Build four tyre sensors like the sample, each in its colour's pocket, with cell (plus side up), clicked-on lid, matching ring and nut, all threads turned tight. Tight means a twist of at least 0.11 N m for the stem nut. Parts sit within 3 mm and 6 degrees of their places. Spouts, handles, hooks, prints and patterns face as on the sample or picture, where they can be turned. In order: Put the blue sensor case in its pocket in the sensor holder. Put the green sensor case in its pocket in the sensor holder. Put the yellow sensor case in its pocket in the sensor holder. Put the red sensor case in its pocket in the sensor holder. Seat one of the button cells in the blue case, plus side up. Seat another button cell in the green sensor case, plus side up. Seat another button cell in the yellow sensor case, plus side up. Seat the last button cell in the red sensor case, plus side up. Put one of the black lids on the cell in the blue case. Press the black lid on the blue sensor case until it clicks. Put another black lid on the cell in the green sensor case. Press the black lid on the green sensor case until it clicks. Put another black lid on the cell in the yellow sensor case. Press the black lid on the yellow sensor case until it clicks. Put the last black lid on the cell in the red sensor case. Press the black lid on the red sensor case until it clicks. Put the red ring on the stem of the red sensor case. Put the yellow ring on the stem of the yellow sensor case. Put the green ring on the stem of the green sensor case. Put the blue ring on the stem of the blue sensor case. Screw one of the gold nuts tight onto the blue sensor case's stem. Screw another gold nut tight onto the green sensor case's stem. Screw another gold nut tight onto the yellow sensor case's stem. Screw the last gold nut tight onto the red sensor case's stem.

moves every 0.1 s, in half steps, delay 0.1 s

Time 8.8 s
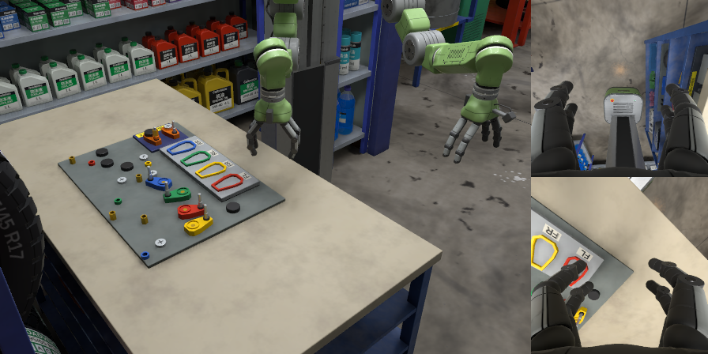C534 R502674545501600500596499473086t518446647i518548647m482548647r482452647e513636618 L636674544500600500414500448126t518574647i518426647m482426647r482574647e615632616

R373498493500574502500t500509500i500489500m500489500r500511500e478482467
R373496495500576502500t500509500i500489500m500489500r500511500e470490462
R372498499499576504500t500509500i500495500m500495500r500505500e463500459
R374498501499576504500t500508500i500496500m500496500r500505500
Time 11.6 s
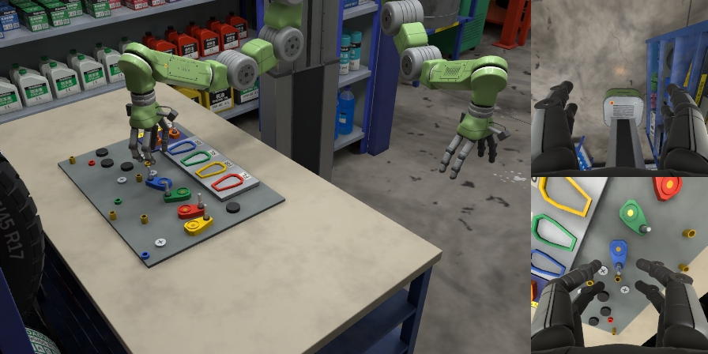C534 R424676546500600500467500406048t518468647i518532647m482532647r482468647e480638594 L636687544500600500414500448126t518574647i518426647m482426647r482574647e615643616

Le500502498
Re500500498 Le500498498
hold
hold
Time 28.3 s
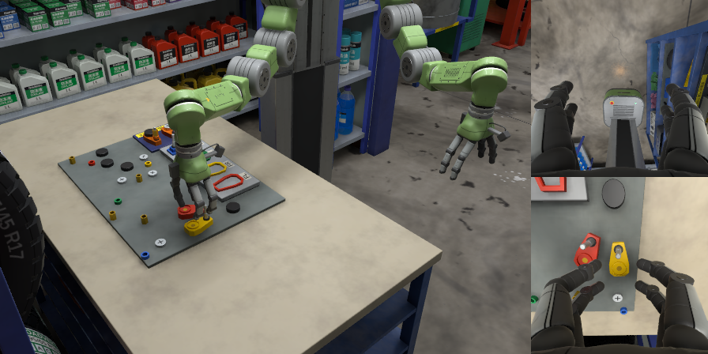C534 R458686499500600500564500423049t519468647i518532646m482532646r482468646e489632569 L636687544500600500414500448126t518574647i518426647m482426647r482574647e615645616

hold
R502498502500502500500
R502498500500508500500
R502504500500516500500
R502512500500522500500
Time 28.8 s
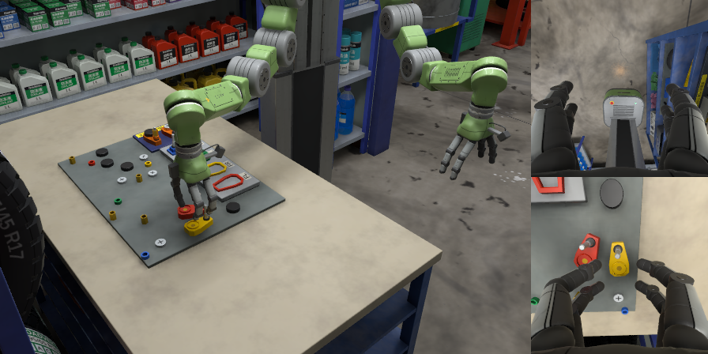C534 R458686499500600500561500421049t519468647i518532646m482532646r482468646e489632569 L636687544500600500414500448126t518574647i518426647m482426647r482574647e615645616

R502528500500520500500
R502538500500514502500
R502540502
R502534502
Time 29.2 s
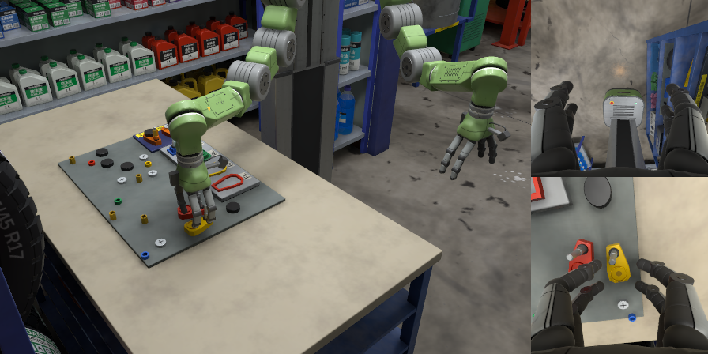C534 R458692498500600501551501414049t519468647i518532646m482532646r482468646e489635569 L636687544500600500414500448126t518574647i518426647m482426647r482574647e615645616

R502526502498500500500
R501520504t500503500i500497500m500498500r500502500
R499512504t500509500i500492500m500492500r500508500
R499508504t500512500i500488500m500489500r500512500
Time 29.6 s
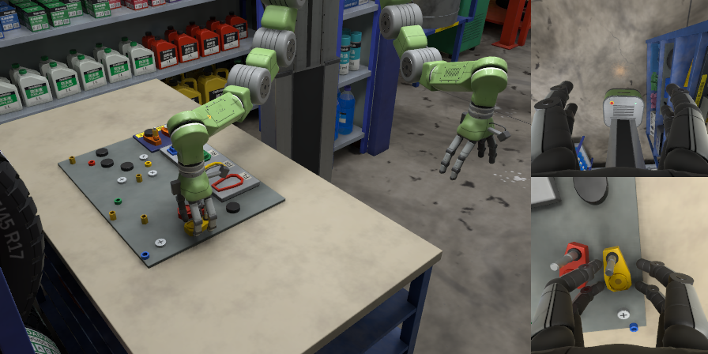C534 R458698498500600500550500414046t519469647i518531646m482531646r482469646e490638569 L636687544500600500414500448126t518574647i518426647m482426647r482574647e615645616

R499502504500490500500t500505500i500496500m500496500r500505500
R499500506500480500500t500505498i500493498m500490498r500508498
R499500508500476500500t500510496i500486495m500480493r500517494
R499500506500478500500t500514494i500479492m500473490r500523491
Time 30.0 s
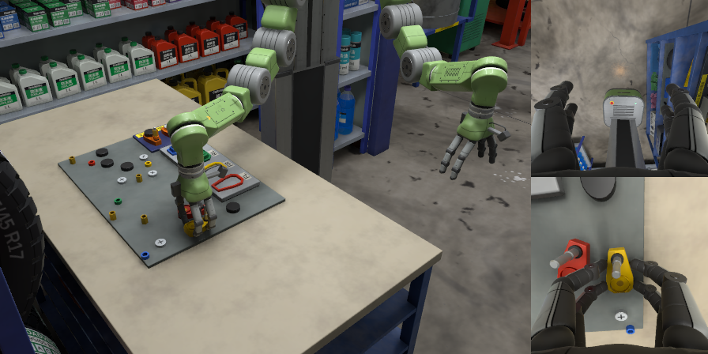C534 R458699499500600500558500418029t519477646i518522646m482528647r482475646e489638569 L636687544500600500414500448126t518574647i518426647m482426647r482574647e615645616

R499498504500486500500i500482493
Ri500484494
R501498504
hold
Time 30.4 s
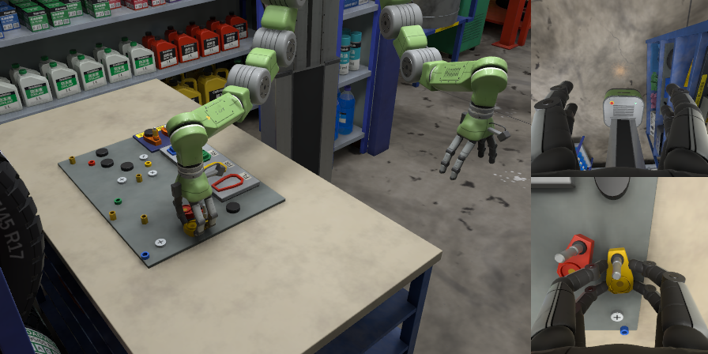C534 R457699499500600500565500424026t519478645i518520645m482527646r482475646e489638570 L636687544500600500414500448126t518574647i518426647m482426647r482574647e615645616

R502498502
hold
R502492502
R502484502
R500472502
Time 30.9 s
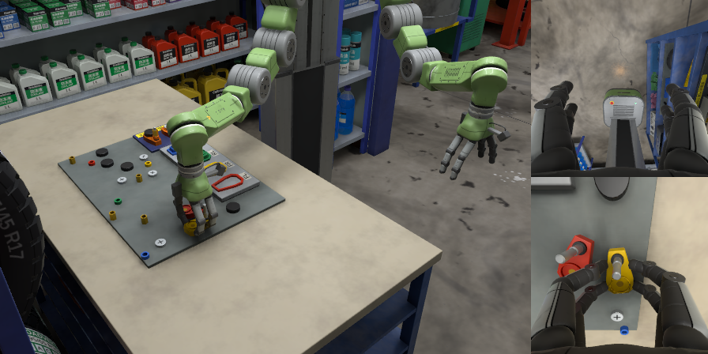C534 R457698499500600500564500423026t519478645i518520645m482527646r482475646e490638570 L636687544500600500414500448126t518574647i518426647m482426647r482574647e615645616

R499460504500498500500
R502448511500490500500
R503442517500478500500
R502438531500458500500
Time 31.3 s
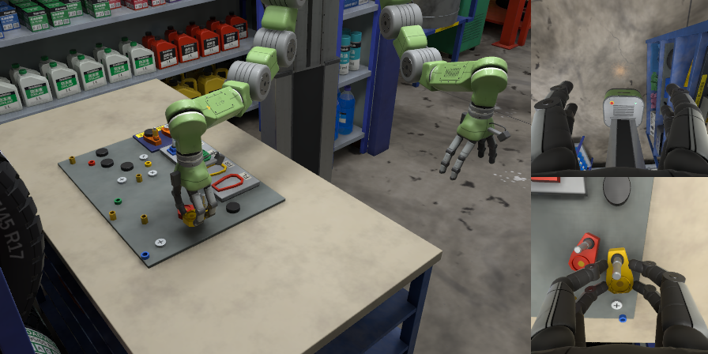C534 R458690500500600500568500427026t519478645i518520645m482527646r482475646e490636570 L636687544500600500414500448126t518574647i518426647m482426647r482574647e615645616

R502440543500440500500
R504446556502422500500
R507454562502410500500e512470545 Le500496498
R506468566502406498500
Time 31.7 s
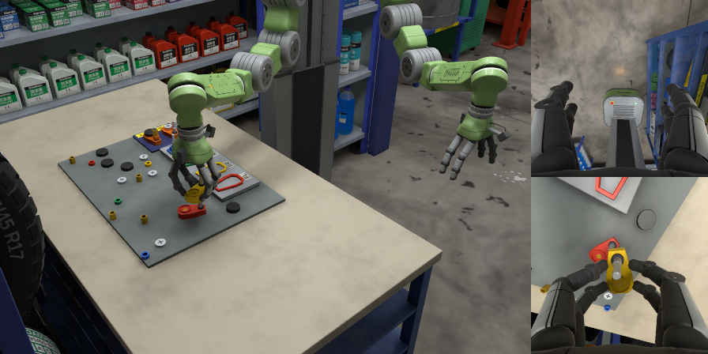C534 R458678509499600499594500465026t519478645i518520645m482527646r482475646e491632576 L636687544500600500414500448126t518574647i518426647m482426647r482574647e615645616

R506480568502406498500
R505492570502404500500
R504496568502404500500e519500552
R504500568502404500500e518514548
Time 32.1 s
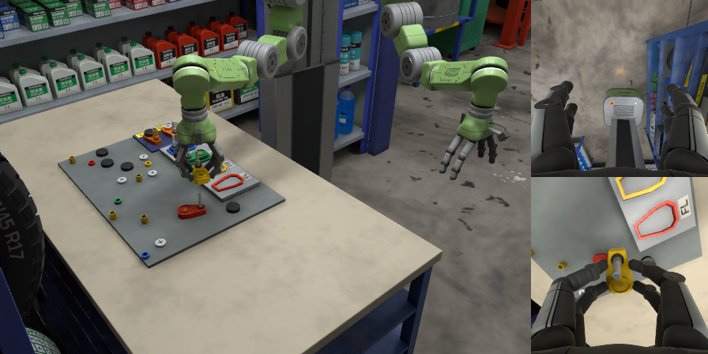C534 R459675522500600499595501531026t519478645i518520645m482527646r482475646e495628588 L636687544500600500414500448126t518574647i518426647m482426647r482574647e615644616

R504500568502406500500e516524546 Le500498498
R506504568502406500500e518526544
R506510566502404500500e518530544 Le500498498
R506522568502404500500e520536544 Le500498498
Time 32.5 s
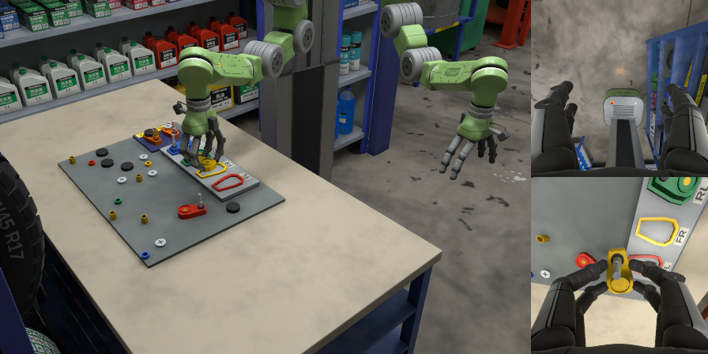C534 R460675535500600499555501584026t519478645i518520645m482527646r482475646e499632598 L636687544500600500414500448126t518574647i518426647m482426647r482574647e615644616

R504530568502404500500e522532547 Le500494498
R504540568502406500500e525526549
R504544566502408500500t499511496m500474490e528526548 Le500498498
R506544558500414500500
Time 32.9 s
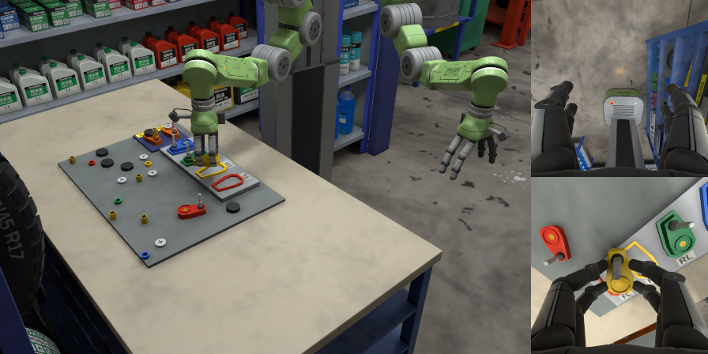C534 R461682549499600500490500600026t519478645i518520645m482527646r482475646e504639609 L636687544500600500414500448126t518574647i518426647m482426647r482574647e615644616

R505536550500426500500
R504526535502448500500
R502514523502468500500e508512512 Le500498498
R500506512502484500500
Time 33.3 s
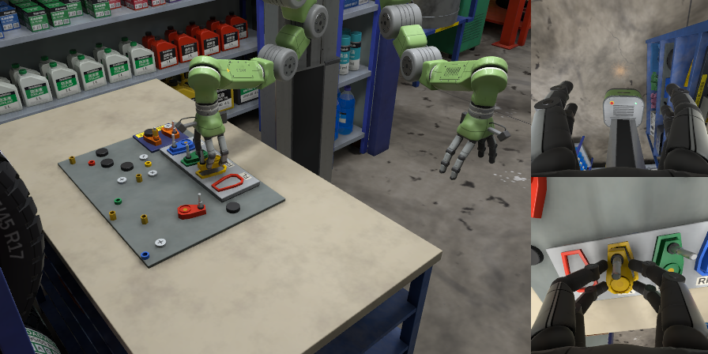C534 R462689558499600500447500585026t518478646i518520645m482526646r482475646e509642617 L636687544500600500414500448126t518574647i518426647m482426647r482574647e615644616

hold
hold
hold
R501506504498500500500
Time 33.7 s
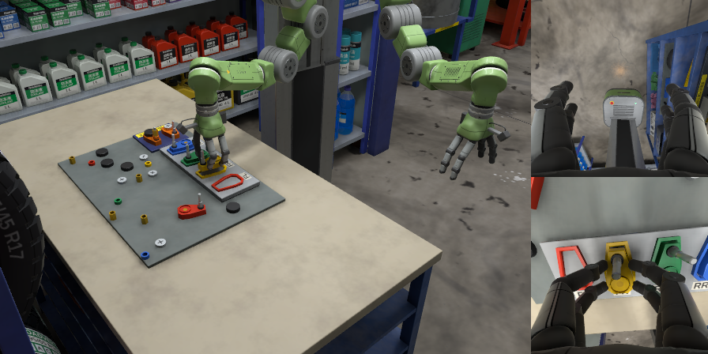C534 R462690558499600501443499582026t518478646i518520645m482526646r482475646e509643617 L636687544500600500414500448126t518574647i518426647m482426647r482574647e615644616

R501514506
R501518506
R499518504t500509497i500488496m500480493r500517494
R502514502t500503500i500496499m500493499r500506499
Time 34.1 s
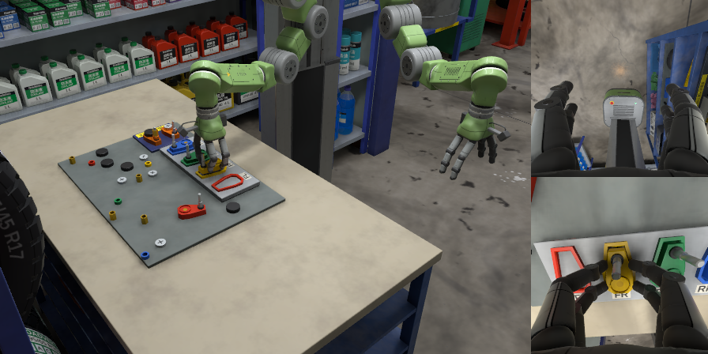C534 R462693559500600500443500582026t518478646i518520645m482526646r482475646e510645618 L636687544500600500414500448126t518574647i518426647m482426647r482574647e615644616

R502508502t500499500i500501500m500501500r500499500
Rt500499500m500501500
R499500504t500499499i500502500m500502500r500499500
Rt500498500i500502500m500502500r500498500
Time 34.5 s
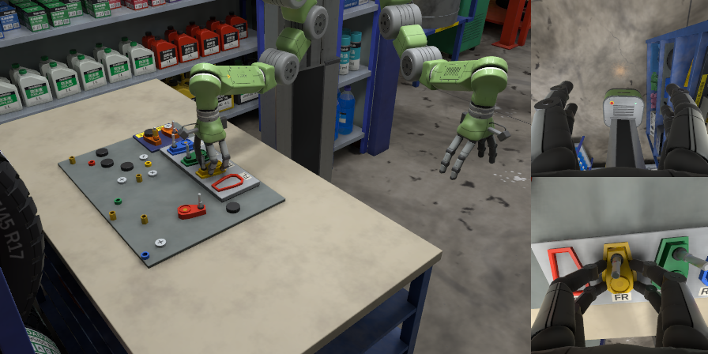C534 R462694559500600500443500582030t518475646i518521645m482528646r482473646e510646618 L636687544500600500414500448126t518574647i518426647m482426647r482574647e615644616

Rt500494500i500507500m500505500r500495500
R502500502i500508501r500494501
Rt500495501i500507501r500493501
Ri500505501m500500501r500497501
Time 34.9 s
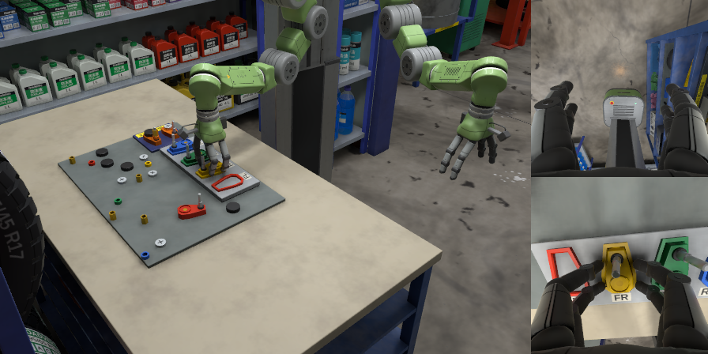C534 R462695559500600500443500582042t518470646i518528646m482532646r482469646e510646618 L636687544500600500414500448126t518574647i518426647m482426647r482574647e615644616

Rr500500501
R500494502r500501500
R500490502
R501480504
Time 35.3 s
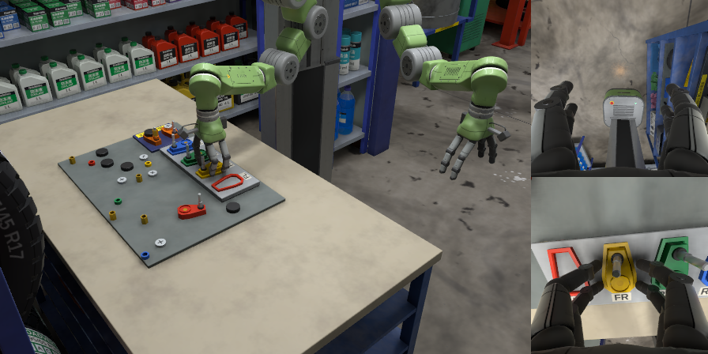C534 R462694559500600500443500582047t518468647i518531646m482532647r482467647e510646618 L636687544500600500414500448126t518574647i518426647m482426647r482574647e615644616

R501468504
R498454498
R496446487500504500500e484482479
R494446468500510498500e474486463
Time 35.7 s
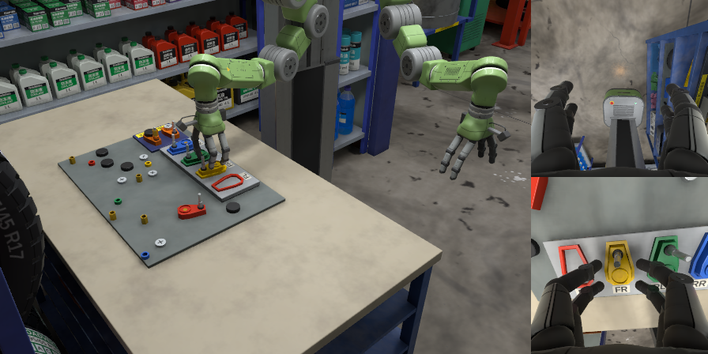C534 R461687558500600500443500582047t518468647i518531646m482532647r482468647e509643617 L636687544500600500414500448126t518574647i518426647m482426647r482574647e615644616

R488450443500516500500e463484446
R482460419500520500500
R479474403500526500500
R477488394500528500500
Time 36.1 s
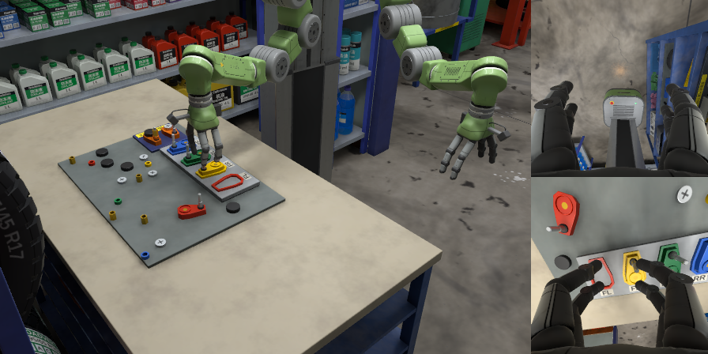C534 R459678545500600500453500589047t518468647i518531646m482532647r482468647e502639607 L636687544500600500414500448126t518574647i518426647m482426647r482574647e615644616

R478502390498528500500e456488410
R478518396498526502500
R482536411496524501500
R486538432496520501500
